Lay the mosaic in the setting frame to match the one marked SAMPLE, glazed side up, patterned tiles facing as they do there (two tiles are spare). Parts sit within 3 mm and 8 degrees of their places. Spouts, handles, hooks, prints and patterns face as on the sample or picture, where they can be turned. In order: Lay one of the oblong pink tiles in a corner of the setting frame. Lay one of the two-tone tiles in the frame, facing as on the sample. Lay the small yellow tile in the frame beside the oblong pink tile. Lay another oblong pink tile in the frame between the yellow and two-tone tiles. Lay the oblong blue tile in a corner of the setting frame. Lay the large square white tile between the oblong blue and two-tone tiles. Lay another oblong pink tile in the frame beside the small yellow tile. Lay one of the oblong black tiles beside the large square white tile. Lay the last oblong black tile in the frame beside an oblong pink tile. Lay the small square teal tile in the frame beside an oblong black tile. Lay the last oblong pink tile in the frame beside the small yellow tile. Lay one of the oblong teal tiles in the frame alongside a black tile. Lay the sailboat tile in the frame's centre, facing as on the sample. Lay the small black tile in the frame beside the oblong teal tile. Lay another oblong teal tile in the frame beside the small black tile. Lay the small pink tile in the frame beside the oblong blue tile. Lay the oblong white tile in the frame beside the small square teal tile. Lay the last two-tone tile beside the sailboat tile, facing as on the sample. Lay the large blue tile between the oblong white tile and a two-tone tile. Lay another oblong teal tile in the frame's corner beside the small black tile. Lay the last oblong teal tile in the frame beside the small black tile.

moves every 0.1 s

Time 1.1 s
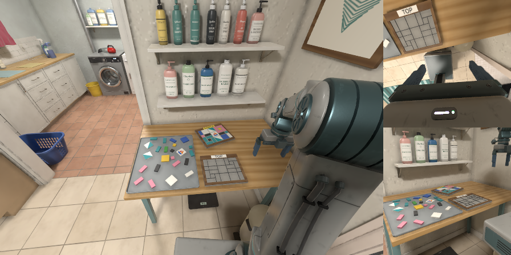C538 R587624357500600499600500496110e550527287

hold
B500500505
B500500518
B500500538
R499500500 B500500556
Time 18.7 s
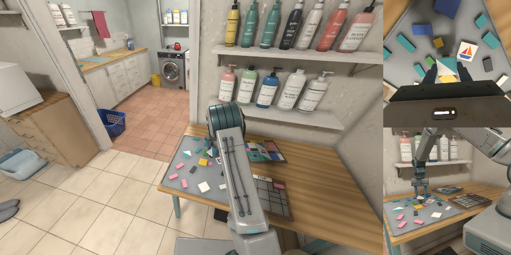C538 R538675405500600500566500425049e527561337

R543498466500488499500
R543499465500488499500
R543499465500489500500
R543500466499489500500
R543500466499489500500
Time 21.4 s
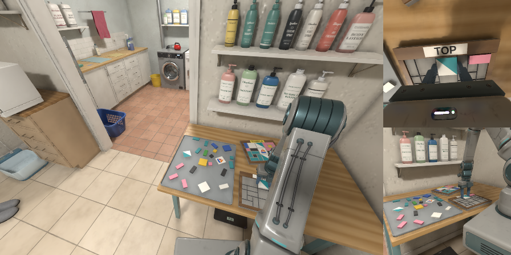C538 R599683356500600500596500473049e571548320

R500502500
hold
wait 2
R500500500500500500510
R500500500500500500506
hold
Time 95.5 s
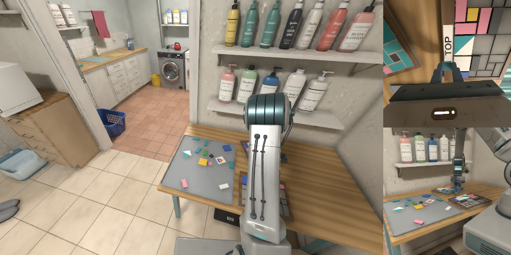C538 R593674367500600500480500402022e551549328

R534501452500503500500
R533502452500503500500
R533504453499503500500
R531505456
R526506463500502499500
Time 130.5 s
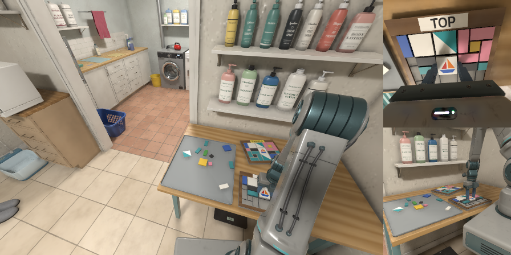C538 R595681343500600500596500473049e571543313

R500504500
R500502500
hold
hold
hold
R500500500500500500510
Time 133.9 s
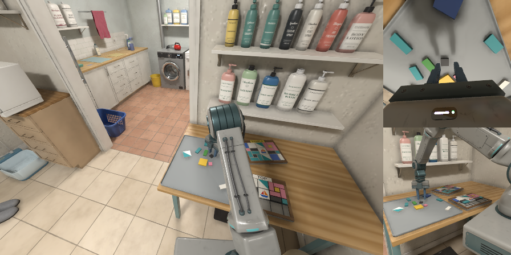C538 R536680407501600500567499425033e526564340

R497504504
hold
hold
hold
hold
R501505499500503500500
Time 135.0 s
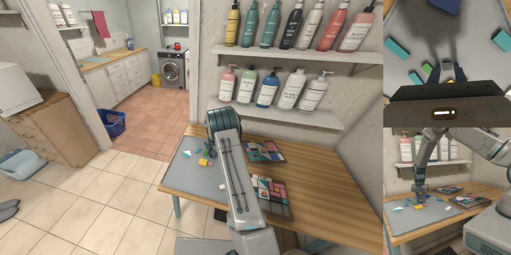C538 R535686407500600500562500421033e526568342

hold
R500500500500500500485
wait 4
R500500500500500500495
hold
hold
R500492500
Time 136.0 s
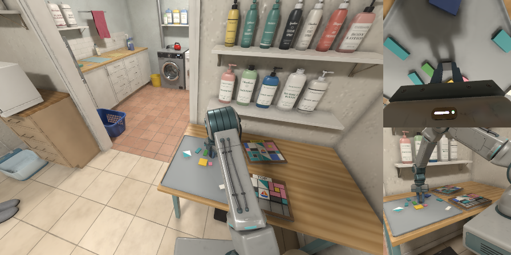C538 R535686407500600500562500421022e526568342

R501485498
R506480489500498500500
R513482479500495500500
R520485467500493500500
R525488458499491500500
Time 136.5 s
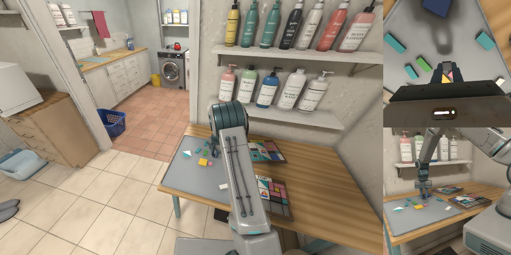C538 R540678400500600501566500425022e529559336

R527491453499489500500
R528494453499488500500
R528496453500487500500
R528497453500487500500
R528498452500487500500
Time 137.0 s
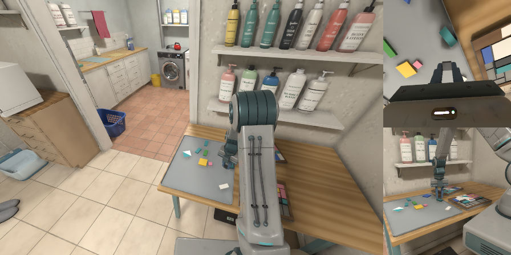C538 R554675376500600501581500441022e540546324

R527500453499488500500
R528501453499488499500
R528502453500488499500
R527503454500487500500
R525505457500487500500
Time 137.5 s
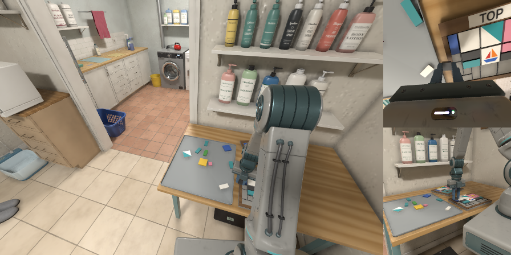C538 R568675352500600501592500460022e551538314

R522507463499489500500
R517508471499492499500
R512507480500495500500
R507507488500497500500
R504505494
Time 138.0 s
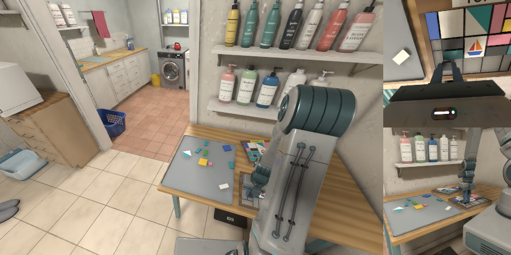C538 R575679339500600500596500473022e560538311

R502503498
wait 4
R500500500
hold
hold
R500503499
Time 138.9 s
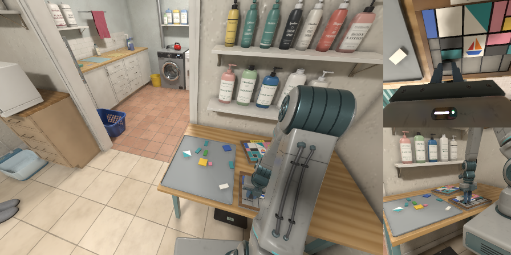C538 R576680338500600500596500473022e561538311

R500506499
R500508499
R499507499
R500505500
hold
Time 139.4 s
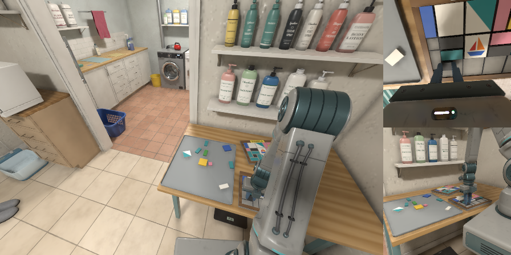C538 R576683338500600500596500473022e562540314

R500501500
hold
hold
hold
R500500500500500500510
R500500500500500500506
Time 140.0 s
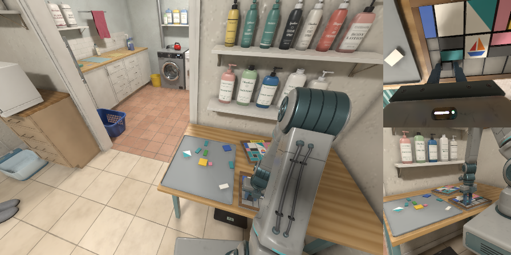C538 R576683338500600500596500473032e562540314

hold
hold
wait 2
R500493500
R499486502500501500531
R497483512500506500500
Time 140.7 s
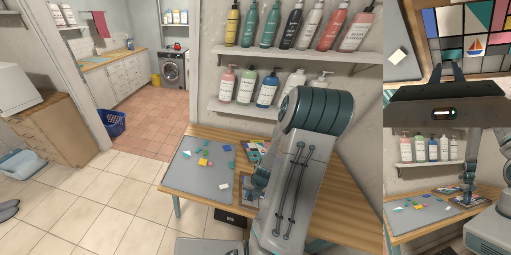C538 R575679338500600500596500472043e561539312

R494485524500512500500
R491488538500520500500
R488491546500528500500
R487495551500533500500
R487499552500536500500
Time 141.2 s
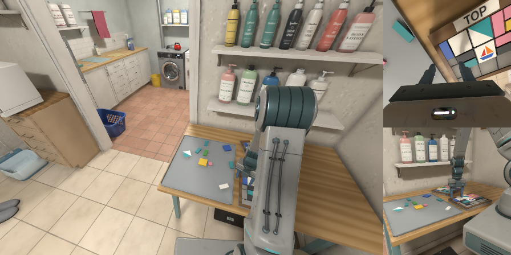C538 R570675359500600500575500434059e550540317

R487501552500537500500
R487502551501538501500
R488504548501537501500
R490507544501536500500
R491509536500531500500
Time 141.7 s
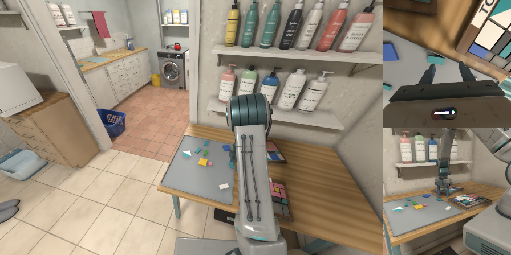C538 R564677383500600500519500402059e538551330

R493510528500525500500
R496508517501517500500
R498507509501509500500
R499504503500504500500
R500502501500501500500
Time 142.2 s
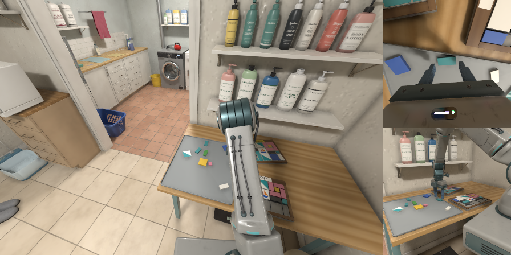C538 R563681390500600500498500400059e534558336

hold
hold
hold
R501505500
R501510500
R501513501500501500500
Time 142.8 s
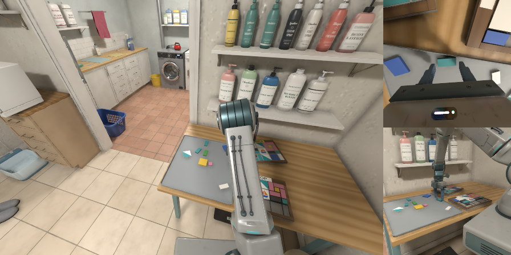C538 R563683390500600500498500400059e534559337

R500511501
R500507500
hold
R500501500
R500500500500500500486
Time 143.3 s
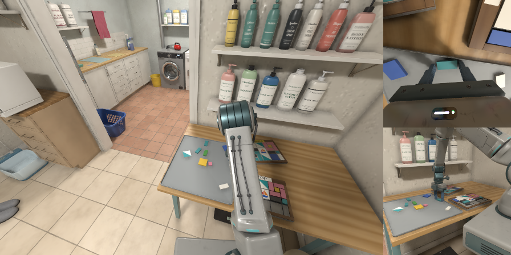C538 R563686390500600500497500400059e534561339

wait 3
R500500500
R500500500500500500495
hold
hold
R500492500
R500484498
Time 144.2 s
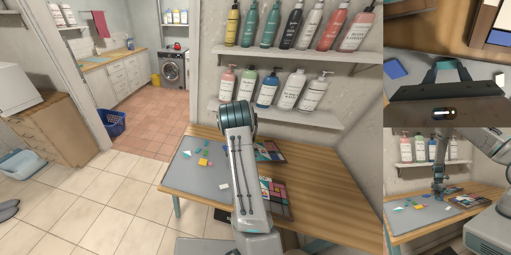C538 R563684390500600500497500400049e534561338

R502478489500501500500
R503479477500503500500
R505482462500505500500
R506486451500506500500
R507492445499507500500
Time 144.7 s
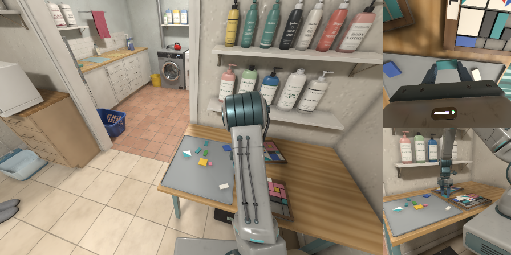C538 R565675373500600501490501401049e535549328

R508496445499508500500
R508501446499509500500
R507503449500509500500
R506506456500508500500
R505508466500506500500
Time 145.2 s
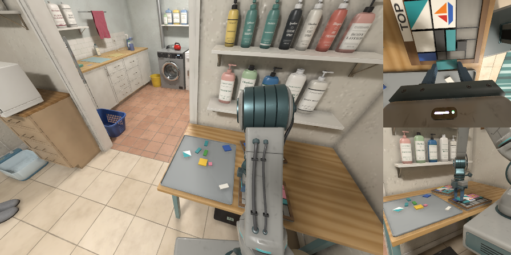C538 R568676349500600501476501403049e540540317

R503510478499504500500
R502509486
R501506494
R501503498
R500501500
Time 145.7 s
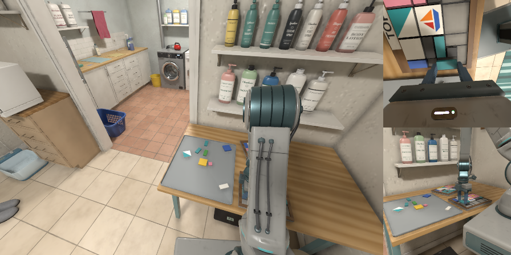C538 R569679343500600500473500404049e543540317

hold
hold
R500500500
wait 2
R500504500
R501507499500501500500
R501509499
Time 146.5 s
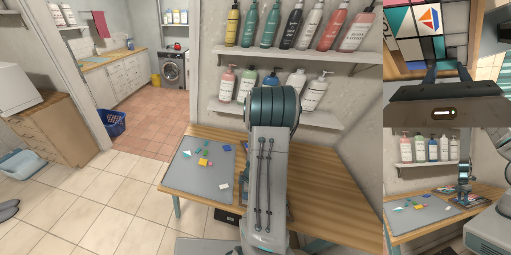C538 R569681343500600500473500404049e544541319

R501508499
R500505500
R500502500
R500502501
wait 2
R500498501
R500495501
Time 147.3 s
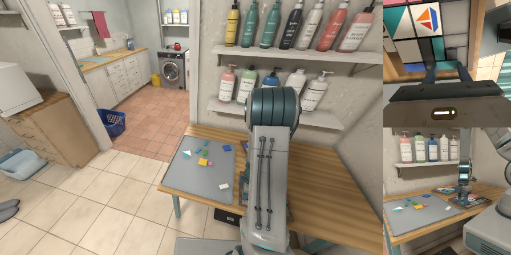C538 R569683343500600500473500404049e545542320

R500493500
R500493499
hold
R500498500
hold
hold
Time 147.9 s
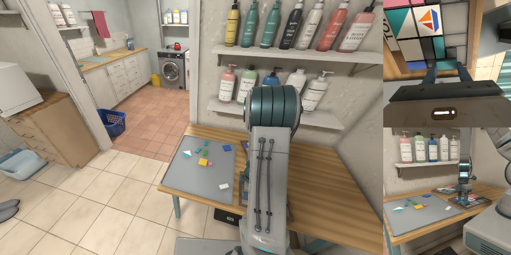C538 R569680343500600500473500404049e544541318

hold
R500503501
R500505501
R500507501
R500506500
R499504500
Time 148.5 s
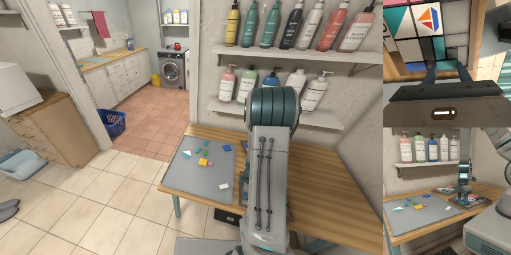C538 R569682343500600500472500404049e545542320

R500502500
hold
R500501500
hold
hold
R500501500501500500510
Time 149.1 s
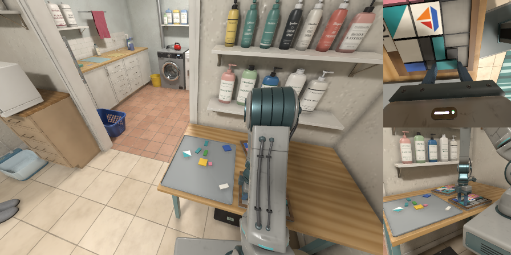C538 R569683343500600500473500404050e545542320

R500501500501500500506
hold
hold
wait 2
R500494501
R499487502500500500480
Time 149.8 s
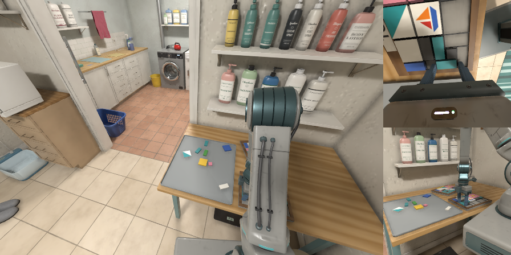C538 R569682343500600500473500404055e545542319

R493483509500499500500e480493491
R486485519500498500500
R477489529500497500500
R472492535500496500500
R470494539500495500500
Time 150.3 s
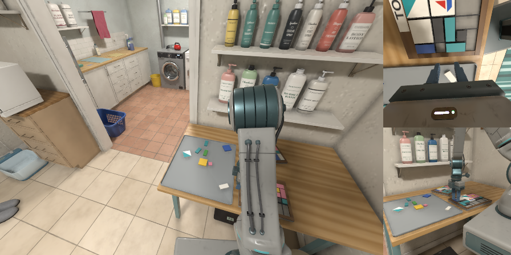C538 R561675354500600500476500403035e534541318

R469496540500494500500
R469499540500495500500
R469500540501495500500
R469502540501495500500
R470503539500494500500
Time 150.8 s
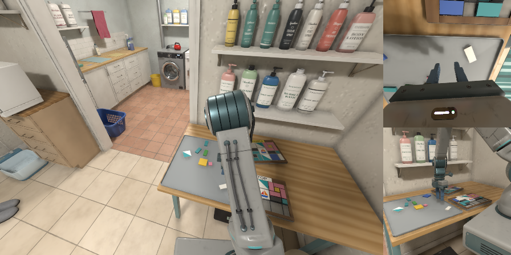C538 R545675374500600500485500401035e522547323

R471505537500494500500
R473506534500495500500
R478507528501496500500
R484508521501496500500
R490508513
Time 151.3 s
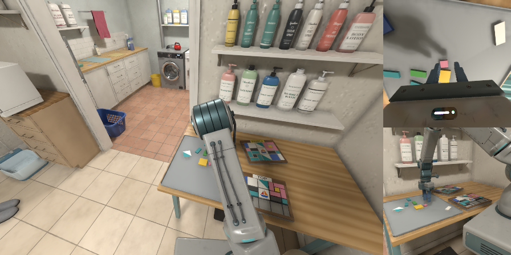C538 R533678390501600500494500400035e516556330

R495507507
R498504503
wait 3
R500500500
hold
hold
R500505500500499500500
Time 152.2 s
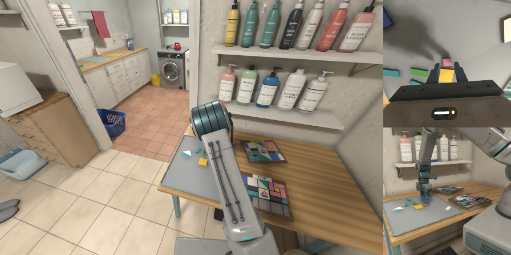C538 R532680392500600500495500400035e515558332

R501510500
R501512500
R500510500
R500507500
R500504500
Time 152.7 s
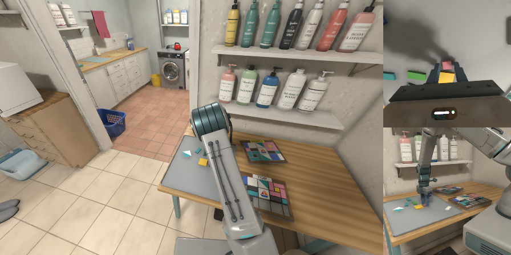C538 R532685392500600500496500400035e515561334

hold
hold
R500500500500499500483
hold
hold
